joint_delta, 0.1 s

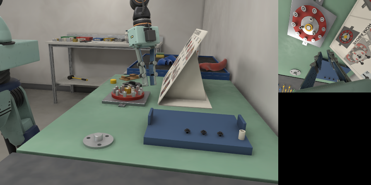R joints -44 43 -30 104 9 33 64, 535 119 944, 17 -21 -96, 76 65 -1, 22. Torso joints 437. Base. Camera 623 -681 1137, -14 95 -29, 99 15 2

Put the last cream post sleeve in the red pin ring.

R591503540475484474387500
